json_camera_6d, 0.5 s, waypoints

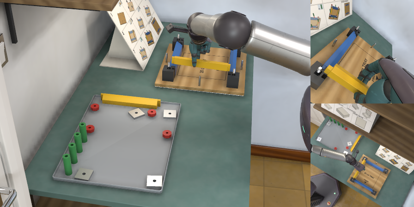R 152 -162 1732, 0 82 57, 19 -56 81, 21, tips 15 28 124, 23 65 125, 7 65 126, -10 42 56, -22 42 51. Base. Camera 1755, 0 -82 -57
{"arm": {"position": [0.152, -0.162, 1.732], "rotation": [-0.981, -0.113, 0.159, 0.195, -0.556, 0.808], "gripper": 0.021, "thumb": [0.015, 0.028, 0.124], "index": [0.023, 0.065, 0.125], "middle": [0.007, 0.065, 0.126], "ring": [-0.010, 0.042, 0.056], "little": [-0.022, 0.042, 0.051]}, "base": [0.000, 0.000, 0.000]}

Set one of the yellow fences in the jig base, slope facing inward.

{"arm": {"position": [0.153, -0.154, 1.737], "rotation": [-0.984, -0.112, 0.138, 0.177, -0.560, 0.809], "gripper": 0.007, "thumb": [0.018, 0.052, 0.115], "index": [0.022, 0.052, 0.121], "middle": [0.005, 0.051, 0.119], "ring": [-0.010, 0.043, 0.056], "little": [-0.021, 0.041, 0.051]}, "base": [0.000, -0.001, 0.000]}
